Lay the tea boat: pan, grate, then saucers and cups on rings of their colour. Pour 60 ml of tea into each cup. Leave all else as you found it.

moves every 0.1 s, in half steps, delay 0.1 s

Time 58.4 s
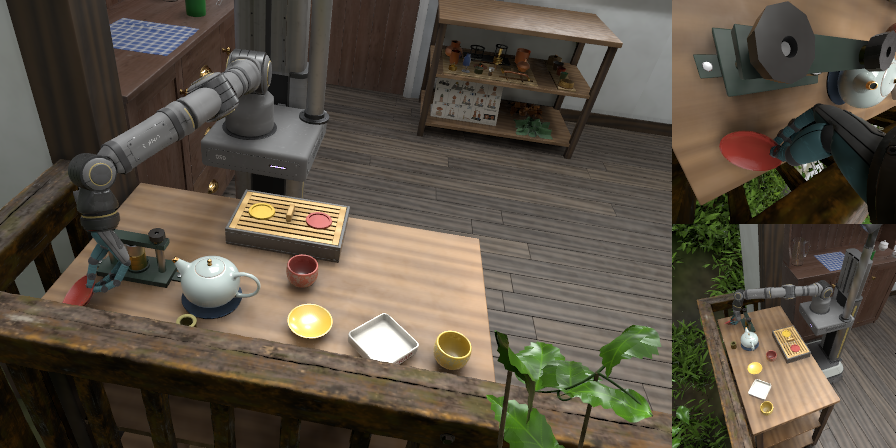C537 R401676425454572448580559510000t513533604i518544605m504544605e443617509

R511420508500498500500
R526416518500496500500t500507497i499495498e533438511
R540412528500494500500t500508497m500498499e550424517
R563412540500492500500t500509497i500494498
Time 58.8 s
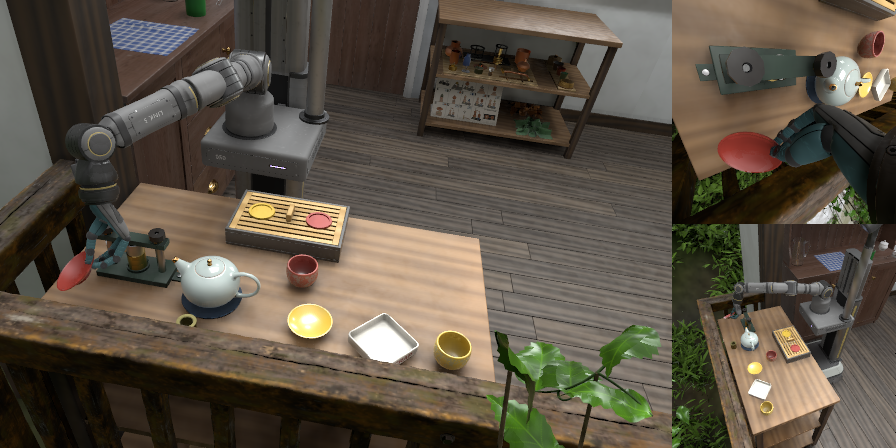C537 R404662426455572447580559511000t513533604i517544605m504544605e446610511

R578418550500490500500
R592434560502488500500
R600450565502486500500
R605460570502486500500
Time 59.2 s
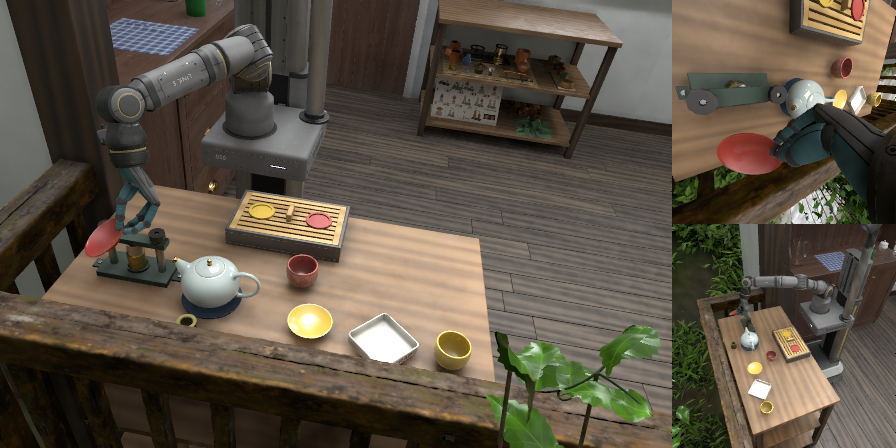C537 R418648435458572444579559517000t513533604i518543605m504544605e460594517

R605464570500486500500
R607474570500486500500
R609484570502486500500
R609500570502486500500
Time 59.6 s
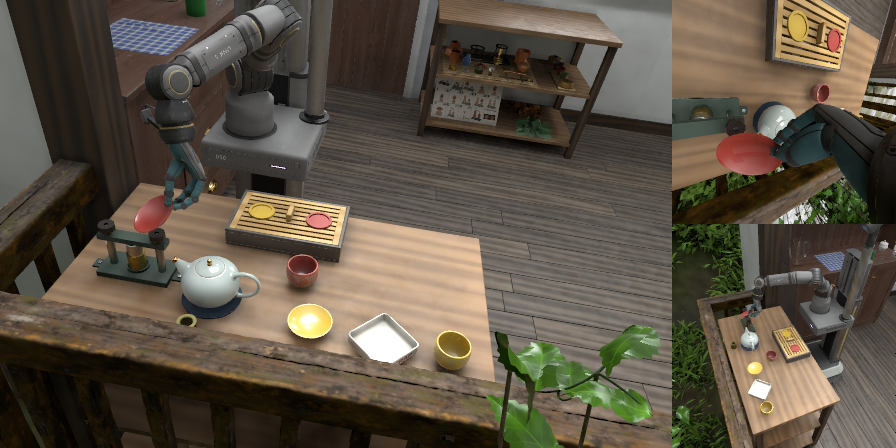C537 R438642447463572440577559523000t513533604i518543605m504544605e474581531

R609510570502486500500
R607520570502486500500
R607524570502486498500
R607526568500486498500t500507498i499496498
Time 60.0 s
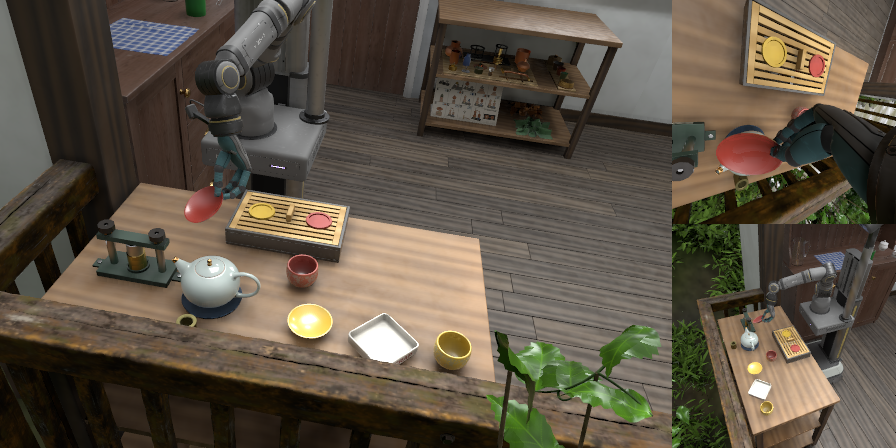C537 R458644460468572438574559531000t513533604i518543605m504544605e481573547

R607526568500486498500t500506498
R607526568500484500500
R607524570502484500500
R609524569502484500500m500499500
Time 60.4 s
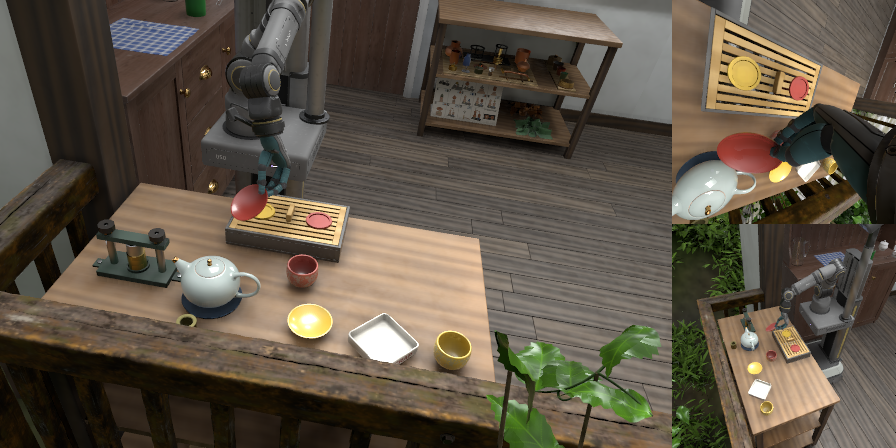C537 R478649472475572435572559537000t513533604i518544605m504544605e483569560

R607528568502486500500
R602534565500486500500
R594540562500488498500
R579540552500488498500
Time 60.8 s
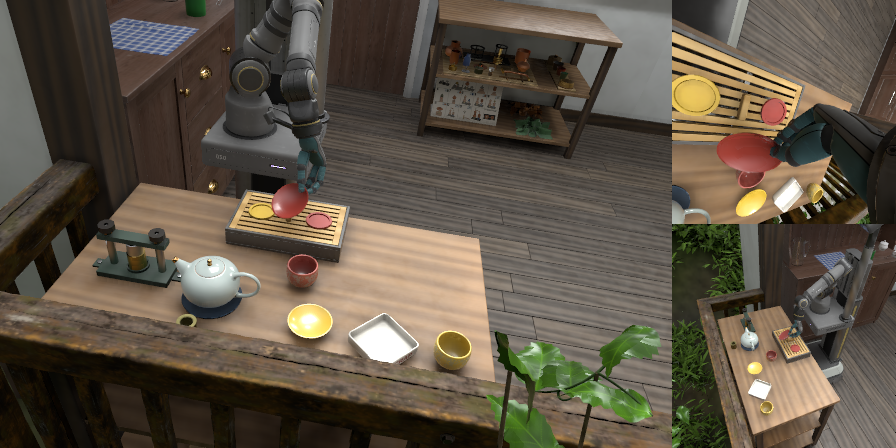C537 R498655484480572433568559544000t513533604i518544605m503544605e485569571

R561538539
R541530526500494500500t500507498m500498499
R526520516t500506498
R511510508
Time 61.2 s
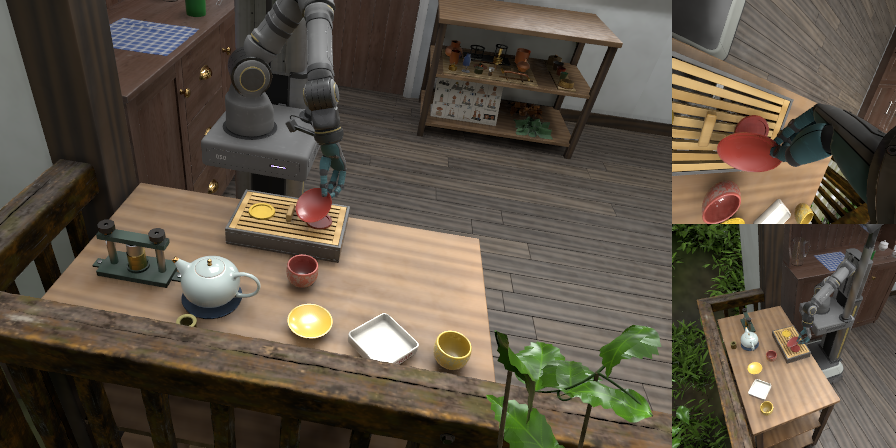C537 R509661491483572432566559547000t513533604i518544605m503544605e488571574

Rm500499499
hold
hold
hold
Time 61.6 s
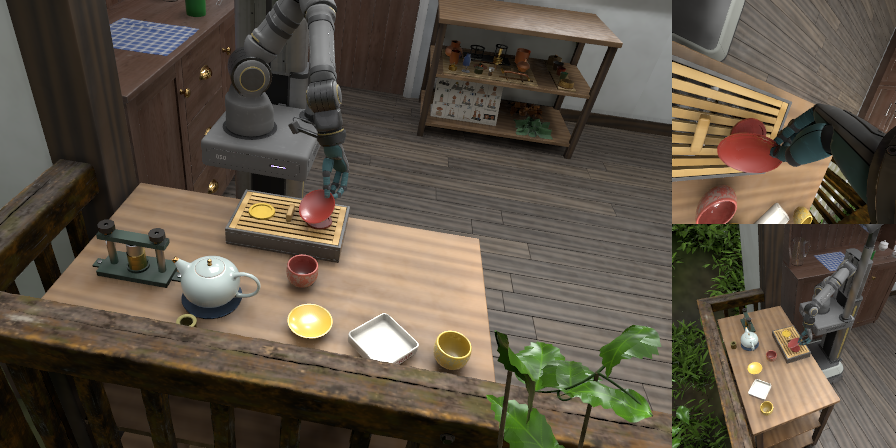C537 R510662491484572432566559547000t513533604i518544605m503544605e489571575

hold
R498500498500498500500
hold
hold
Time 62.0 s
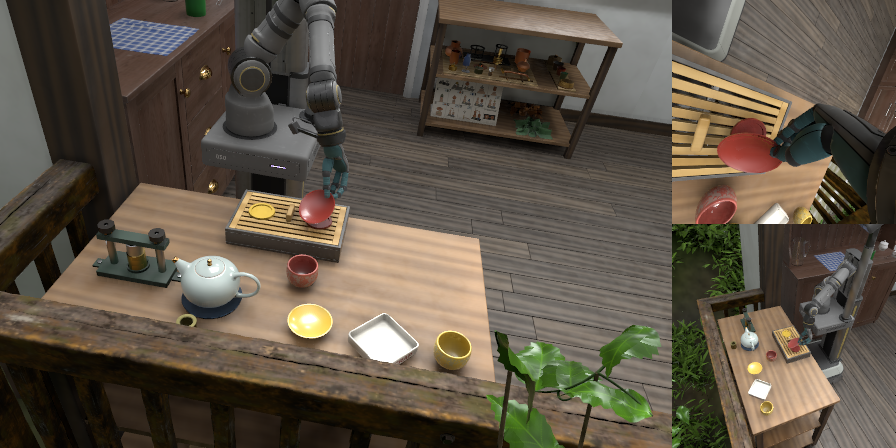C537 R510662491484572432565559547000t513533604i518544605m503544605e489571574

hold
R496506499
R494516499
R496530501
R500538502
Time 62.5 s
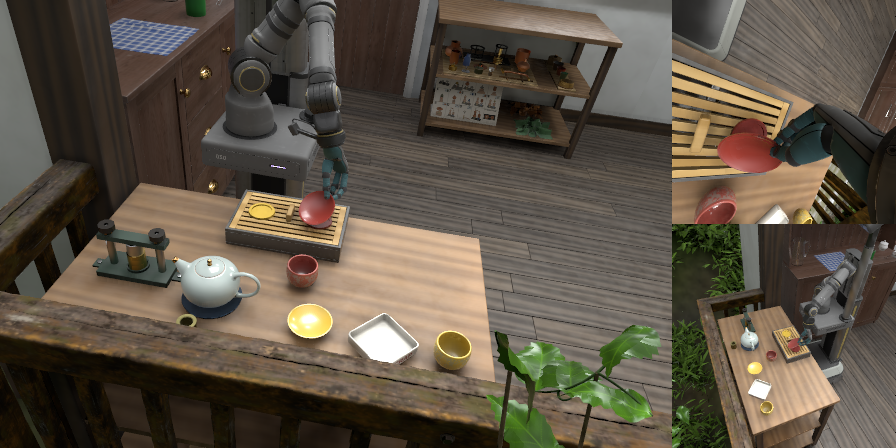C537 R510664491484572432565559548000t513533604i518544605m503544605e489572574

R505538507
R510534512
R510530514
R509526509
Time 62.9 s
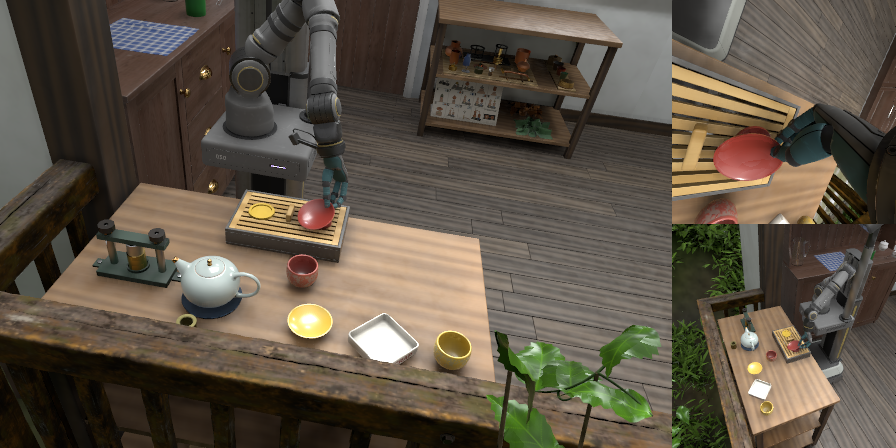C537 R511670492484572432565559548000t513533604i518544605m503545605e491573572

R505522507
R503518505
hold
R500504500
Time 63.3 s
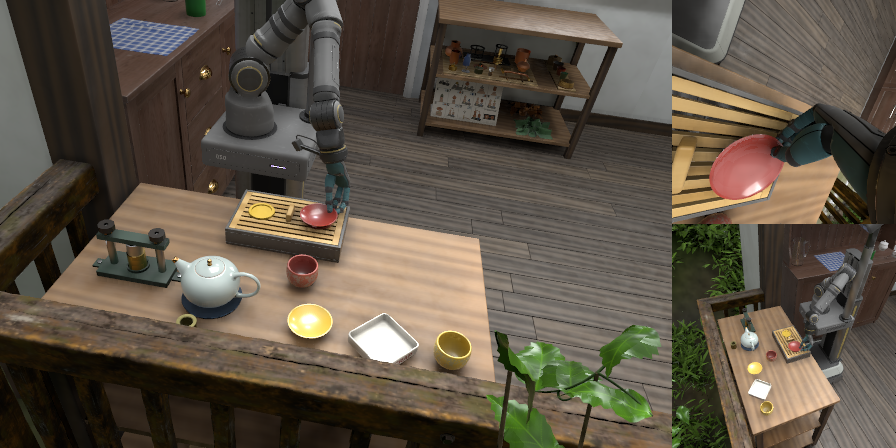C537 R512675494484572432565559548000t512533604i518543605m503546605e493574571

R498502500t501507498m501496498
Rt501508498m501495498
Rt502509497
Rt502507498m500496499
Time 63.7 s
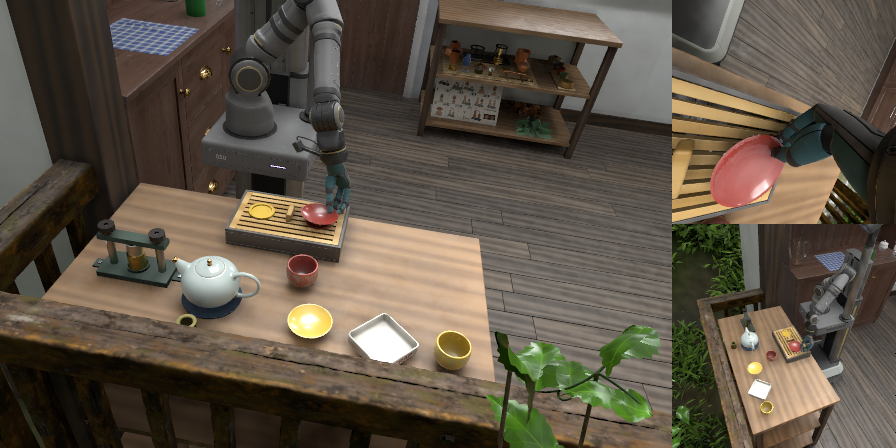C537 R512675494484572432565559547000t511533604i518543605m504546605e493575571

R500498500t501502499i500499499m500499499
R500496500t500499500i500501500m500500499
R502492502t500498500m500501499
R502492502t500498500i500502500m500502500
